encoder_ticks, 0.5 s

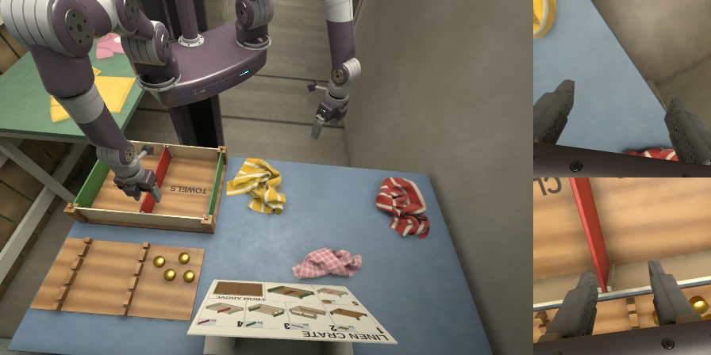R joints 47 38 26 115 5 1 -8, 261 -406 938, 0 1 -100, 71 71 0, 54. L joints 1 27 33 90 0 30 -1, 454 195 1022, 0 0 -100, 0 100 0, 94. Torso joints 848. Base. Camera 767 -408 1644, -38 40 -83, 66 75 6
2588,2484,2345,3354,2108,2059,1962,54,2060,2352,2425,3070,2047,2393,2036,94,848,0,0,2048

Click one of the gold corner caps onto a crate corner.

2542,2571,2258,3222,2033,2190,2077,54,2060,2352,2425,3070,2047,2393,2037,94,848,0,0,2048
